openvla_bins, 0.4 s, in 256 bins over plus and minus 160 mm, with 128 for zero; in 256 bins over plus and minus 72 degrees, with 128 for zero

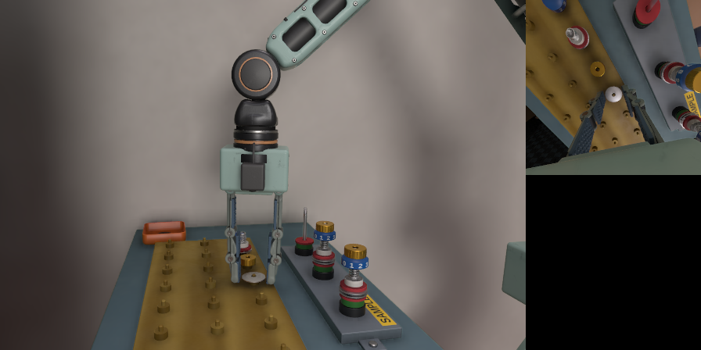R -14 139 596, -2 98 17, 100 3 -5, 40. Base. Camera 1125, 1 -99 -17

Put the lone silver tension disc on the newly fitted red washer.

128 128 128 128 128 128 0 128 128 128
